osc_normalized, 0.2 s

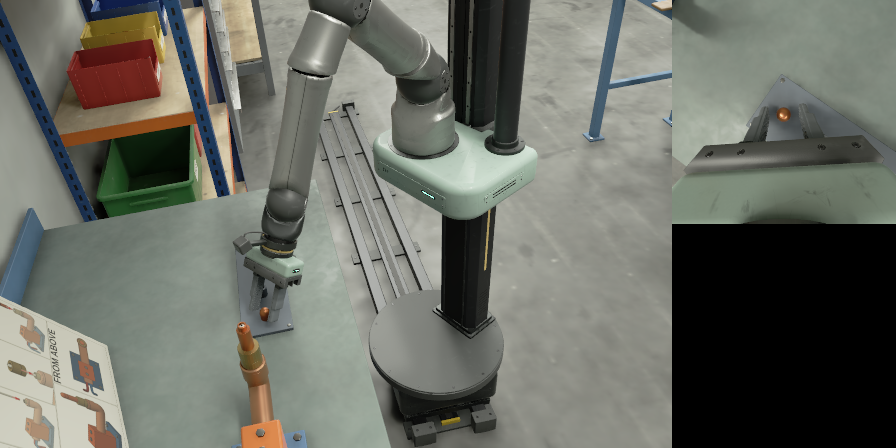R 579 104 879, 48 10 -87, 19 -98 0, 42. Base. Camera 909 881 1731, -44 -65 -62, -78 62 -10

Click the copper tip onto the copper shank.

[0.004, -0.001, -0.011, 0.000, 0.000, 0.000, 0.24, 0.000, 0.000, 0.000]
